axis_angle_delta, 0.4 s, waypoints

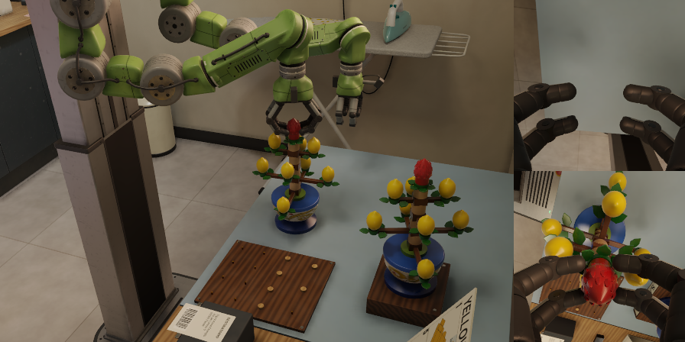R 469 -3 268, 0 0 -100, 92 39 0, 23, tips 18 -20 131, 18 20 130, -18 20 130, -18 -19 131. L 532 287 170, 0 0 -100, 8 -100 0, 42, tips 18 29 131, 18 -29 131, -18 -29 131, -18 29 131. Base. Camera 887 -1132 899, -36 77 -52, 92 39 -5

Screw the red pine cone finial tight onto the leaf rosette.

right position: 0.0 0.0 0.0; rotation: 0.01 0.00 1.00 50.2; gripper: 2.3; thumb: 0.0 0.0 0.0; index: 0.0 0.0 0.0; middle: 0.0 0.1 0.0; ring: 0.0 0.0 0.0
left position: 0.0 0.0 0.0; rotation: 0.75 -0.66 0.00 0.4; gripper: 4.2; thumb: 0.0 -0.1 0.0; index: 0.0 0.0 0.0; middle: 0.0 -0.1 0.0; ring: 0.0 0.0 0.0
base: 0.0 0.0 0.0
